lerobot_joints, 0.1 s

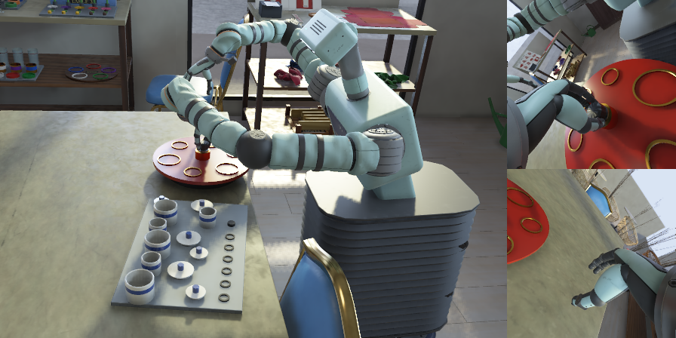R joints 127 106 -90 119 -113 73 -161, 558 -333 150, 0 0 -100, 100 9 0, 57, tips 13 4 105, 17 74 105, 3 74 105. L joints 112 27 -63 63 153 -106 -36, 557 -74 88, 0 0 -100, 65 76 0, 24, tips 12 -20 104, 19 -57 105, 3 -56 105. Torso joints 66. Base. Camera 675 1303 765, -17 -86 -48, -99 16 7
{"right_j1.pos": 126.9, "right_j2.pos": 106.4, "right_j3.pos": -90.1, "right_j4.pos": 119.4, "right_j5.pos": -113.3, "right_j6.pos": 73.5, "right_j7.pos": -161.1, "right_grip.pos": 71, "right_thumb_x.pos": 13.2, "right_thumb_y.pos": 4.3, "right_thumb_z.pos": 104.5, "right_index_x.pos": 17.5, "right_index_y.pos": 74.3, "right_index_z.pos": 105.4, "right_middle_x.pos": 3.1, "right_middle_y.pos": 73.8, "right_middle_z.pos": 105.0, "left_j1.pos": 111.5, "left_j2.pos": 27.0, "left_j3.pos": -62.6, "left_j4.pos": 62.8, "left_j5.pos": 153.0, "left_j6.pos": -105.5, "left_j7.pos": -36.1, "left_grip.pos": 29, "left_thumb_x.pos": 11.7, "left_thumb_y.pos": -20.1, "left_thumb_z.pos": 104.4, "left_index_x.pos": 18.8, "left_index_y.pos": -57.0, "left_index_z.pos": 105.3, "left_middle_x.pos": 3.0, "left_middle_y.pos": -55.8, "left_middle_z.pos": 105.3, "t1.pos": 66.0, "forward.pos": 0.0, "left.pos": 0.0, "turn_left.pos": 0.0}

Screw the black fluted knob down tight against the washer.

{"right_j1.pos": 126.9, "right_j2.pos": 106.4, "right_j3.pos": -90.1, "right_j4.pos": 119.4, "right_j5.pos": -113.3, "right_j6.pos": 73.5, "right_j7.pos": -161.1, "right_grip.pos": 71, "right_thumb_x.pos": 13.2, "right_thumb_y.pos": 3.6, "right_thumb_z.pos": 104.5, "right_index_x.pos": 17.4, "right_index_y.pos": 74.1, "right_index_z.pos": 105.4, "right_middle_x.pos": 3.1, "right_middle_y.pos": 74.1, "right_middle_z.pos": 105.0, "left_j1.pos": 111.5, "left_j2.pos": 27.7, "left_j3.pos": -62.9, "left_j4.pos": 64.1, "left_j5.pos": 151.9, "left_j6.pos": -103.7, "left_j7.pos": -34.1, "left_grip.pos": 30, "left_thumb_x.pos": 11.7, "left_thumb_y.pos": -19.4, "left_thumb_z.pos": 104.4, "left_index_x.pos": 18.8, "left_index_y.pos": -58.0, "left_index_z.pos": 105.3, "left_middle_x.pos": 3.0, "left_middle_y.pos": -56.8, "left_middle_z.pos": 105.3, "t1.pos": 65.9, "forward.pos": 0.0, "left.pos": 0.0, "turn_left.pos": 0.0}
